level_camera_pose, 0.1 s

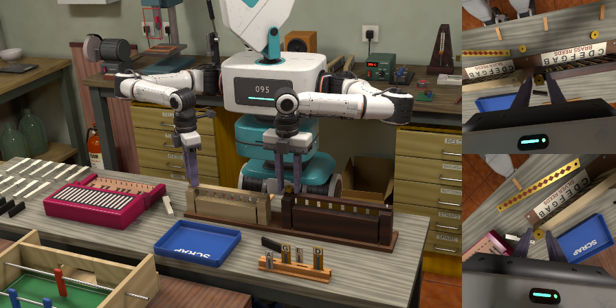R -178 787 1574, 1 100 0, 34 0 -94, 38. L 107 767 1444, 0 100 0, 90 0 -44, 38. Base. Camera 906, -3 41 91, 100 8 0
R455697643501600500534500406038 L527692611500600500590500456038 B500500500

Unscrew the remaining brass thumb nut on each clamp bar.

R455697643500600500488500401000 L527692611500600500559500419000
